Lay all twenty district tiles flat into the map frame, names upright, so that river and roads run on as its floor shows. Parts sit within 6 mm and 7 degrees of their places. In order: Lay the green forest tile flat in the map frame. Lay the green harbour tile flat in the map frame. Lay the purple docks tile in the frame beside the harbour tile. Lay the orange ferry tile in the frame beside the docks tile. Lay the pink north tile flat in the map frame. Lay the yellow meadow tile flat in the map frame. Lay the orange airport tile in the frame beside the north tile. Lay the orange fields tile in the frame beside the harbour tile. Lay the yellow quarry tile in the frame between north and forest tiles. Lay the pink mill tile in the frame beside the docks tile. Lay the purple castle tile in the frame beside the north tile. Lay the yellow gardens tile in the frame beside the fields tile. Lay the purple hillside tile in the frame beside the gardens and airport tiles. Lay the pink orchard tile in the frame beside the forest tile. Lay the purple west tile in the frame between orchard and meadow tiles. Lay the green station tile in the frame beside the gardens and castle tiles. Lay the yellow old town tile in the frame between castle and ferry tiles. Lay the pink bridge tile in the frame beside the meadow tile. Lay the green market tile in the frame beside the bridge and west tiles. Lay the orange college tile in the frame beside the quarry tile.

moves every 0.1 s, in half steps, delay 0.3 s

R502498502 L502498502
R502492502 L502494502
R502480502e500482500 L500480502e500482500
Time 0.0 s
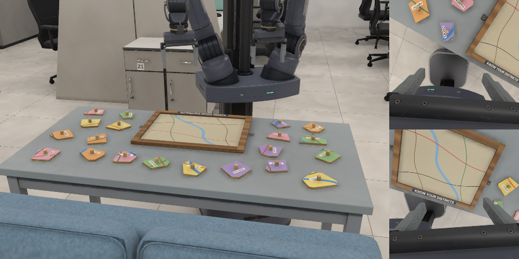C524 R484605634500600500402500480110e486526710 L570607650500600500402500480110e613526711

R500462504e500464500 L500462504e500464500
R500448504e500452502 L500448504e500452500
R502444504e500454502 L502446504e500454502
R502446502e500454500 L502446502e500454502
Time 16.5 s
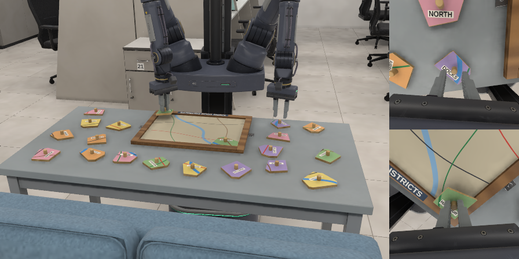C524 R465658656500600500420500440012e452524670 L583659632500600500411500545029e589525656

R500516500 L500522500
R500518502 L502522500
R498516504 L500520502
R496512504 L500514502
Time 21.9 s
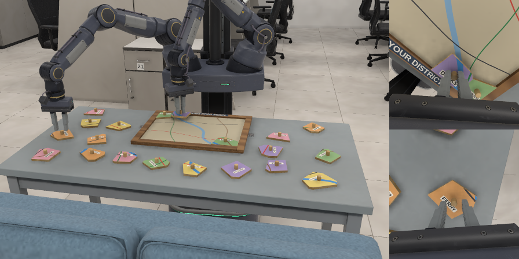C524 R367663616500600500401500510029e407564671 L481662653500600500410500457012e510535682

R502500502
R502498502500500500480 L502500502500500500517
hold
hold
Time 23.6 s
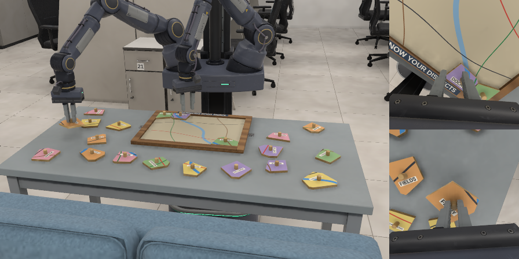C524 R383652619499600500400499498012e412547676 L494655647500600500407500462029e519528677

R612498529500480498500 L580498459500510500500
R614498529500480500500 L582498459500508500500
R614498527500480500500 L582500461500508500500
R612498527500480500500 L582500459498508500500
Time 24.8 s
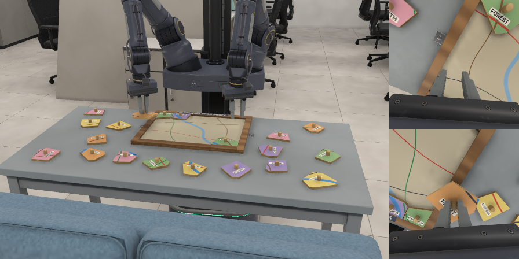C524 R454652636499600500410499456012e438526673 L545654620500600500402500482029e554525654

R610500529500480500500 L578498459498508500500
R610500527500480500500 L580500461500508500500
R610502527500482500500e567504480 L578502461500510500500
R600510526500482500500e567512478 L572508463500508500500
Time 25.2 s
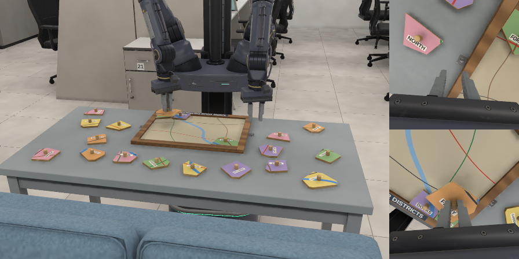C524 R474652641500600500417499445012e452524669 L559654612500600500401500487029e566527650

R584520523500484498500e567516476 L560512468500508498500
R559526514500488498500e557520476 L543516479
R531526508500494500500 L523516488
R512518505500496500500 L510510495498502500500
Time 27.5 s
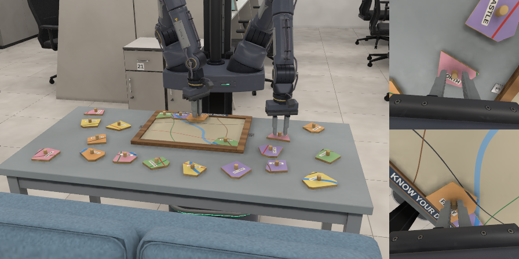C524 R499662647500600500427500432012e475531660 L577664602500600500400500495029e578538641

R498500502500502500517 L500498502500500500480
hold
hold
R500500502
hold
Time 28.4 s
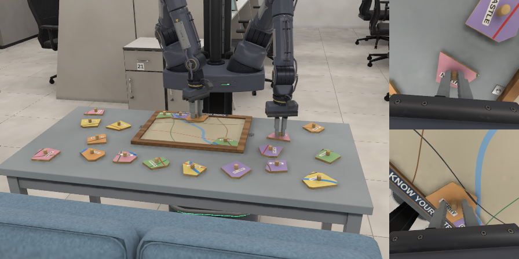C524 R499663647500600500426500433029e475531660 L577665602500600500400500495012e578538641

R462458500500504500500 L480452499500498500497
R432466500500506500500 L462450500500498500505
R406478498500508498500 L438456498500496500500
R394488499500510500500 L422468497500494500500
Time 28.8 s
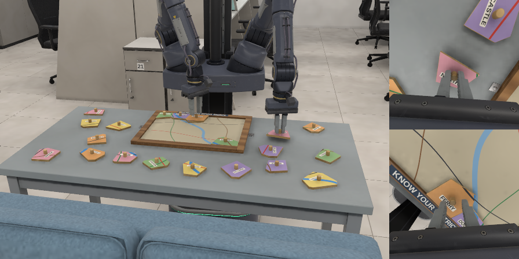C524 R495657647499600500425499434029e469527663 L575659602500600500400500493012e577534644

R392496499500512500500 L414482495500494500500
R390498499500512500500 L409492494500496500500
R390500499500510500500 L409496494500496500500
R392498497500510500500 L409498494500494500500
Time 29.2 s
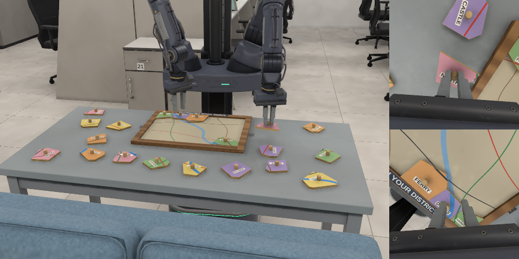C524 R475654646500600500421500439029e453524669 L561653601500600500401500490012e568531647

R390498499500512502500 L409498494500494500500
R390498499500512502500 L410500496500494500500
R392500499500510500500 L411498494498494502500
R390500497498510500500 L411498494
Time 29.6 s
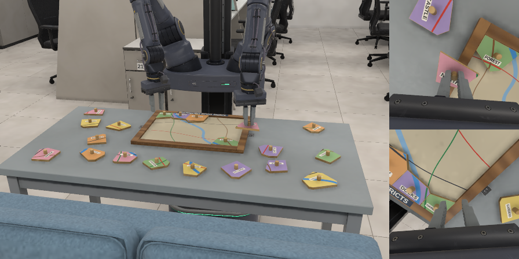C524 R452654646500600500416500445029e437525676 L542652600500600500401501486012e556533647

R392498497498512500500 L411498494500496500500
R392498497500512502500 L411500494500494500500
R394498499500510502500 L413500493500494500500
R394498499500510500500 L413500493500494502500
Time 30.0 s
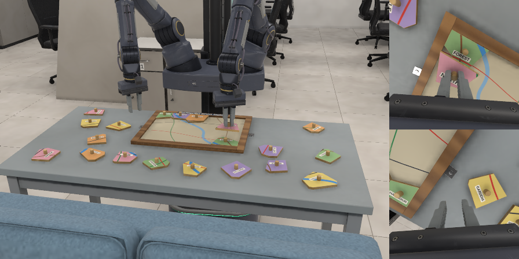C524 R429654645500600499412500452029e425527684 L523652598500600500401500483012e544536647

R394498499500512500500 L414500495
R394500497500512500500 L414504495498496500500
R402506496500510502500 L422514495498494500500
R416512499500508502500 L436522496
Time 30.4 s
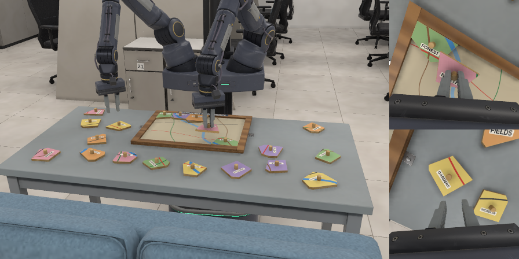C524 R407654645501600500409500459029e417531689 L505653597500600500402500479012e534542648

R442516500500506502500 L460524497500496502500
R464518500498504500500 L478522499
L494512500
R498502502 L500504502
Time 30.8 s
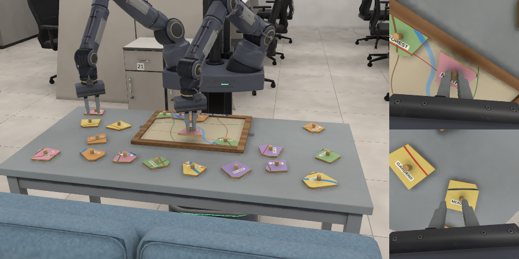C524 R389657644500600500406500465029e410537690 L491657596500600500403500476012e525550648

hold
hold
hold
hold
R504498500 L504498502
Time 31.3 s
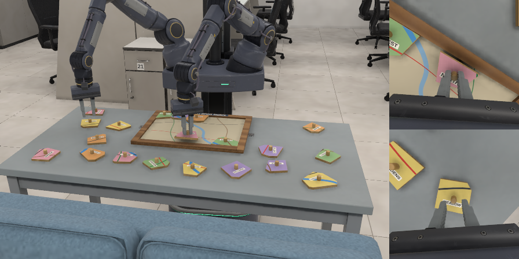C524 R387658644500600500406500465029e409539689 L490658596500600500403500475012e525551647

R506498500
L504498500
hold
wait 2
R502506502 L502502504
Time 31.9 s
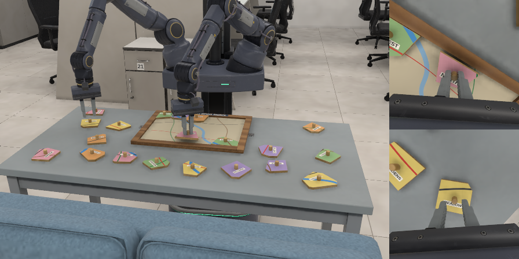C524 R388659644500600500406500465029e409539689 L490658595500600500403500475012e525551647

R500516502 L502508504
R500524504 L502516504
R500524502 L500518502
R502518502 L500514500
R502510502 L500510498
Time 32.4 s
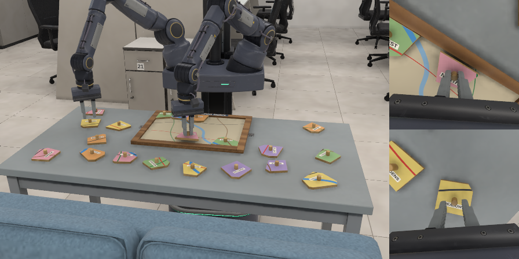C524 R387662644500600500406500465029e408541688 L490660596500600500403500475012e524552647

R502504502
hold
hold
R502498502500500500480 L502500502500500500517
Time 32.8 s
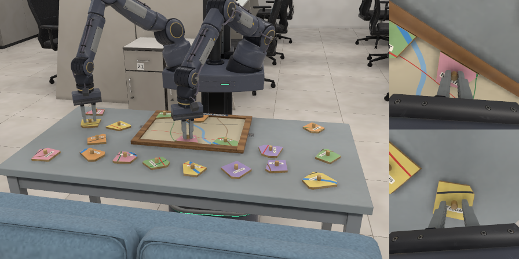C524 R387665644500600500406500465029e407543687 L490663595500600500403500475012e524554646

hold
hold
hold
hold
hold
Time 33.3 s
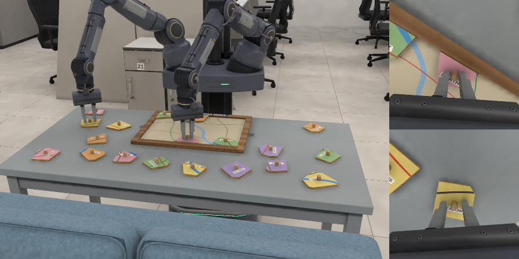C524 R387665644500600500406500465017e407543687 L490663595500600500403500475029e524555646

R502494500 L502494500
R504478502500502502497 L504480502500502500500
R510458501500502502497 L510466503500504500500
R534446500500502500497e521462517 L531462508500508500500
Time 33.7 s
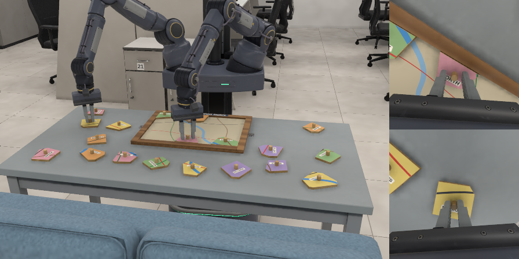C524 R387665644500600500406500465012e407543687 L490663595500600500403500475029e524555646

R562446498500502500497e529458514 L557466512500512500500
R590458498500504500504 L579474517500518500500
R608474497500504500500 L591484520500520500500
R616488497500504500500 L596492522500522500500
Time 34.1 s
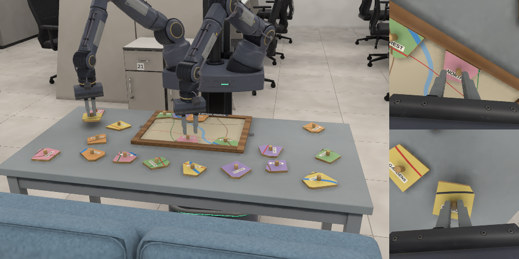C524 R394656644500600500406500467012e412535690 L496656596500600500402500481029e528547647

R618494496500506500500 L596496522500522500500
R618498496 L596498522500522500500
R620498496500506500500 L598500524500522500500
R618498496500506500500 L596500522500522500500
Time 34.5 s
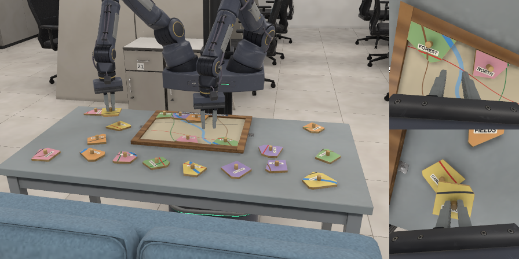C524 R416652643499600500405499470012e421528687 L514654600500600500400500496029e540538647

R616498499 L594498522500522500500
R616500499500504498500 L594498522500522498500
R616500497500506498500 L596498522500522498500
R616498497500506500500 L596498522500522500500
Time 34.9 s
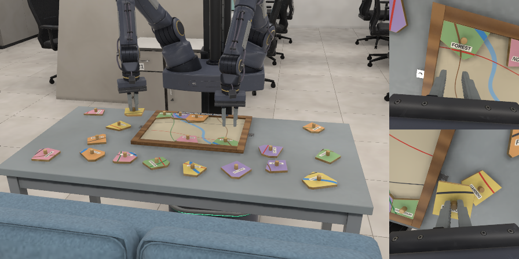C524 R440652642499600500404499473012e433525679 L534654604499600500401499512029e554533647

R616498497500506500500 L596498522502520500500
R618498496 L596500522500522500500
R618500496500504500500 L596500522500522500500
R618498496500506500500 L596498522500522500500
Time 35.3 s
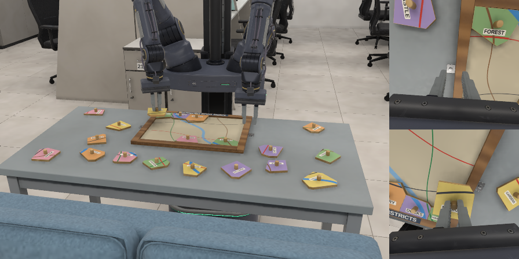C524 R464652641499600500403499477012e448523672 L553654608500600500404500527029e568529648

R616498497 L594498522500522498500
R614498497500504498500 L594498522500522498500
R616500497500506498500 L594498522500522500500
R616500497e571516485 L594500522500520500500
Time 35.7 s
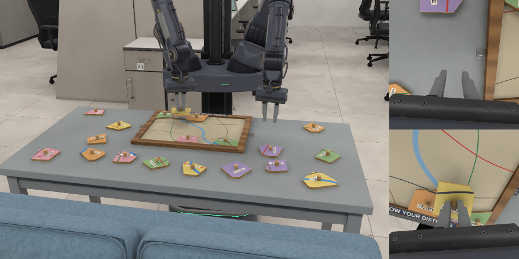C524 R488652639499600500402499481012e465524667 L573654613500600500409500542029e582528651

R616500497500504500500e571520489 L594500522500522500500
R616500497500506500500e574522491 L596500522500522498500
R614502497 L593500520500522500500
R604510497498504498500 L585506519500520500500
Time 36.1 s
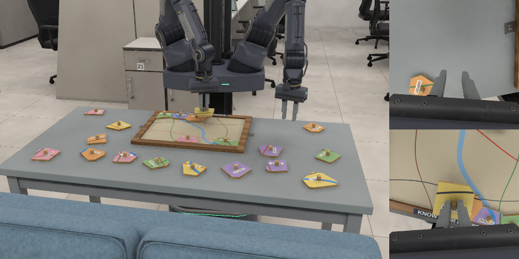C524 R512652638499600500401499484012e480527664 L593654617500600500417500555029e596528656

R590520498498504498500 L573512517500518500500
R556524498 L547516513500512498500
R532526500500502498500 L529516510500508498500
R510516499 L510510505
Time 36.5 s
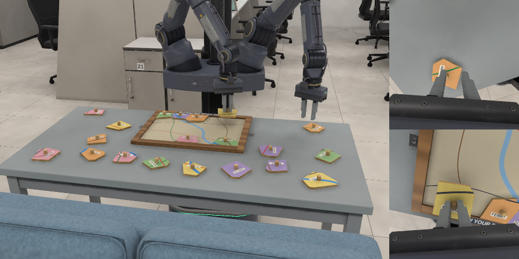C524 R534655637499600500401499487012e495533663 L610656620499600500426499567029e607530660

hold
hold
hold
hold
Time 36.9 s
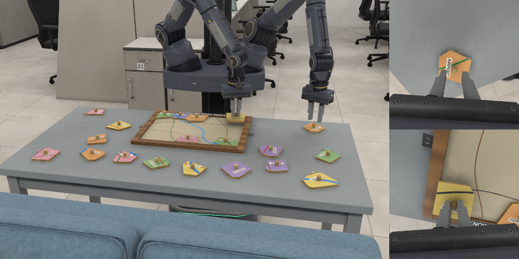C524 R538658637500600500401500488012e499536662 L614659621500600500428500570029e609532660

hold
R494498502 L496498500
L494498500
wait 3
R498504504 L500506504
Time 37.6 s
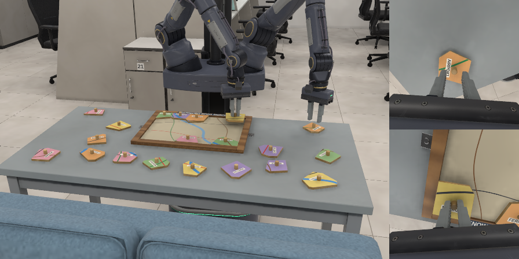C524 R538658637500600500401500488012e499536662 L614659621500600500428500569029e609532659

R498510504 L500516504
R498516504 L500524504
R500518502 L498524502
R502516504 L498518502
R502512506500500500517 L498512502500500500480
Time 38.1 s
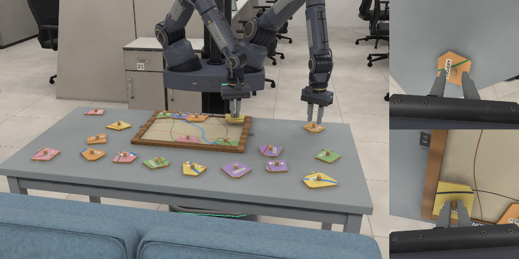C524 R538660637500600500401500488012e500537661 L614662621500600500428500569029e609534658

hold
hold
hold
hold
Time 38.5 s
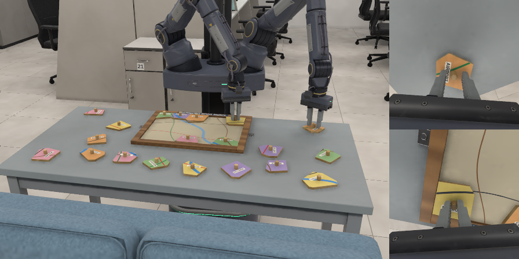C524 R538663638500600500401500488013e501539661 L614665621500600500428500569029e610536656

R500498502
R500496502 L498496502
R496480500 L498480502498496500500
R488464499 L492460501500490500497
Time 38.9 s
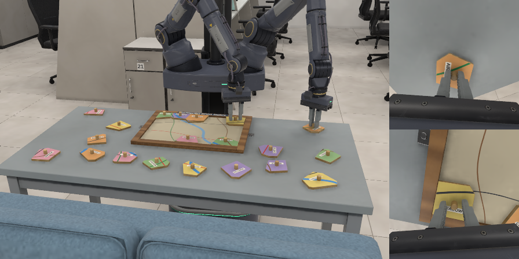C524 R538663638500600500401500488029e502539661 L614665621500600500428500569012e610536656

R463458492 L470446498500480500497
R437466486500502500500 L443444494500472500497
R413478480 L417458489500464500497
R402486476500502500500 L401474486500458500505
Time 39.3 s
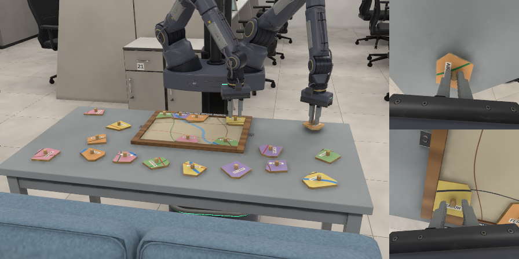C524 R536657637500600500401500488029e497535662 L612658621500600500423500564012e607531659

R396494475 L389488487500452500500
R398498476500502500500 L391494487500452500500
R396498477 L389498487500452500500e410496474
R398498474 L391498485500454500500
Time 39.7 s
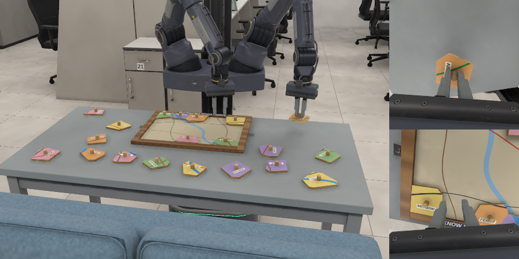C524 R517654632500600500401500490029e484531661 L593652618500600500408500540012e594526657

R398500474500502502500 L391498485500454500500
R398500474 L391498487500452500500
R398498474500502500500 L391498487500452502500
R398498476 L391498487498454502500
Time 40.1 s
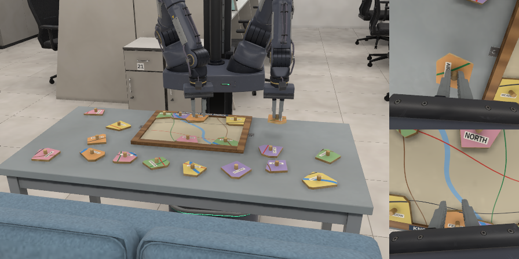C524 R493654626500600500400500491029e469530660 L568652615500600500400500503012e576525653

R398498474498502500500e426510505 L391500487500454500500
R398498476 L391500487500452500500
R398498474 L389498485500452500500
R400498474500502500500 L393498485500452500500
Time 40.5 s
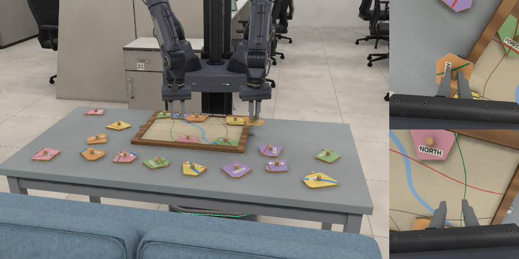C524 R472654621500600500400500492029e454531661 L545652612500600500405500469012e557527652

R400498474 L393498485498452500500
R398498474 L391498485498452500500
R400498476500502502500 L393498487500454502500
R398498474 L393500487500452502500
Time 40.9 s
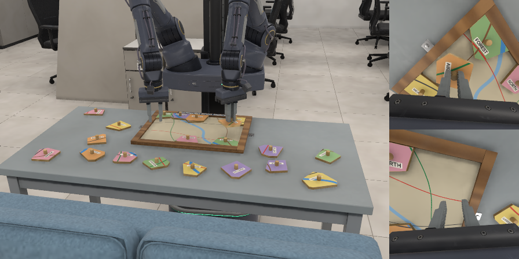C524 R453654616500600500400500493029e441534663 L525652609500600500418500442012e539531654

R400500474500502500500 L395500485500452500500
R400500474 L393498485498454500500
R400500474498502500500 L391498485498452502500
R404500474 L395502487498454502500
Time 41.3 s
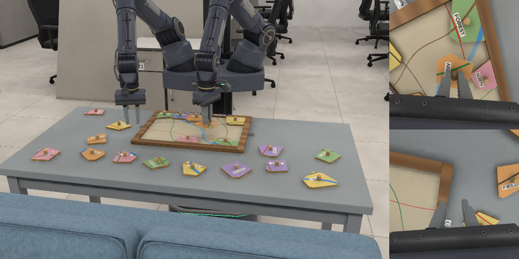C524 R429654610500600500400500494029e431539665 L500652605500600501445501416012e523539658

R408504476500502502500 L403512488500456500500
R421512481 L419522489500462500500
R447516487500502500500 L449526493500472502500
R470516494 L472524496500482502500
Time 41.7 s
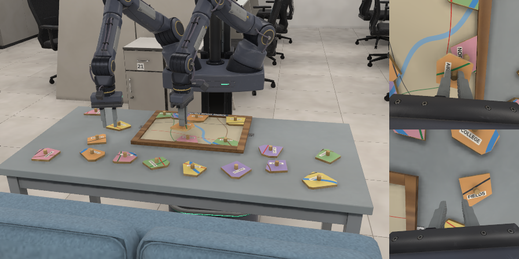C524 R412655605500600500400500495029e423546665 L481653603500600500471500404012e511551661

R490510497 L490514499
L498506502498496500500
R502498502 L502498502
hold
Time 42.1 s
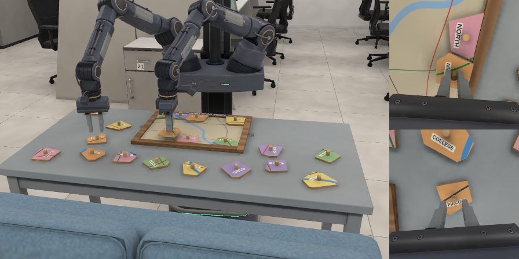C524 R403658603501600500400501496029e420552664 L473658602500600501485501401012e507559660

hold
hold
R504498502 L504498502
R506498502 L506498502
hold
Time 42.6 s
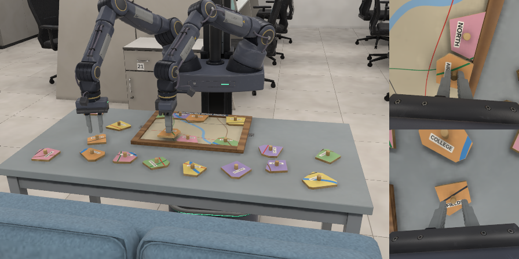C524 R403658603500600500400500496029e420552664 L473658602500600500486500401012e507559660

hold
hold
R502506502 L500504502
R502516502 L500510502
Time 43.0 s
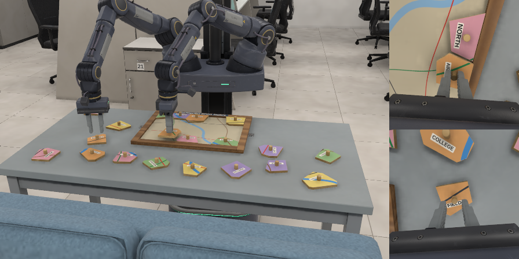C524 R404658603500600500400500496029e420552664 L473658602500600500486500401012e507559660

R500522502 L500516502
R500522502 L502516502
R502518502 L504516500
R502514502500500502480 L506512498502500500517
hold
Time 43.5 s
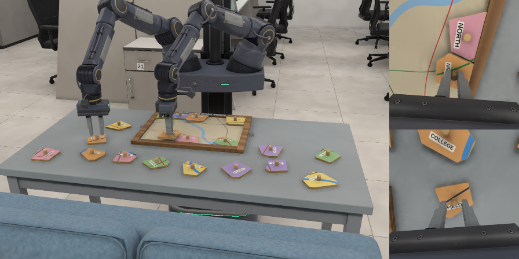C524 R404662603500600500400500496029e420554662 L473661602500600500486500401012e507561660

hold
hold
hold
hold
